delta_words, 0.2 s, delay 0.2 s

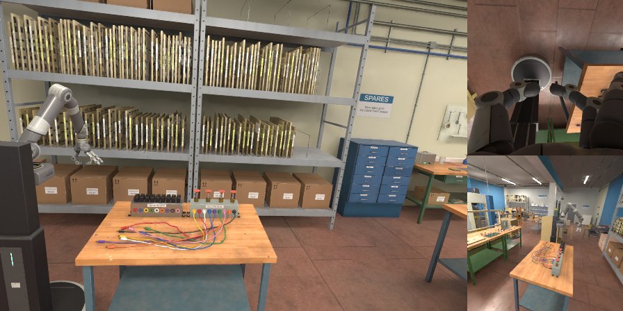R -1110 650 1924, 6 100 -5, 99 -5 10, 16, tips 0 -21 157, 30 125 157, 0 18 160, -30 125 157. Base. Camera 925, 2 24 97, 100 -8 0

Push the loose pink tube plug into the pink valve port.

R right 1 away 1 tipaway 0t500500500i500500500m500500500r500500500 B507500445
